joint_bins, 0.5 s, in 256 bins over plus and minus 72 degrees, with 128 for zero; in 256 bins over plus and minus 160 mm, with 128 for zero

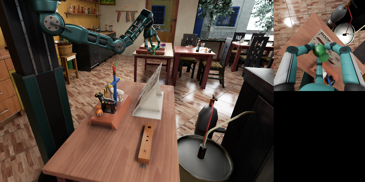R joints -61 64 72 30 -96 126, 352 579 360, 24 24 -94, 55 -83 -7, 35, tips 0 -25 152, 22 13 152, -23 13 152. Torso joints 674. Base. Camera 784 -468 558, -42 79 -44, 88 48 3

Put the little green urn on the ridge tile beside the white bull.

106 107 161 111 126 136 34 128 128 128 128 128 128 128 128 128 128 128 128 128
